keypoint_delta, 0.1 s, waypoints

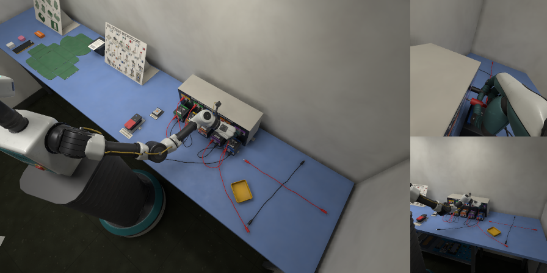R 143 1084 616, 44 89 13, 75 -28 -59, 1, tips 18 34 106, 19 55 108, 6 45 62, -10 43 56, -22 42 51. Base. Camera 1207, -2 87 49, 100 3 0

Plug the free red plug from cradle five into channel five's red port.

R499500500507497501500499507t503523485i505478484m500499501r500500500l501499501 B500500500
